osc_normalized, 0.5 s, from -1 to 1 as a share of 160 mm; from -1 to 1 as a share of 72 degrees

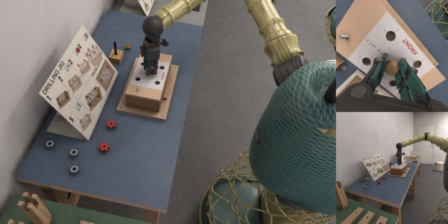R 639 -361 137, 2 1 -100, -37 93 0, 29. Base. Camera 560 636 1115, -2 -61 -79, -99 -7 7

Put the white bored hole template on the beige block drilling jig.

[0.005, 0.002, -0.017, -0.003, 0.000, -0.002, -0.04, 0.000, 0.000, 0.000]
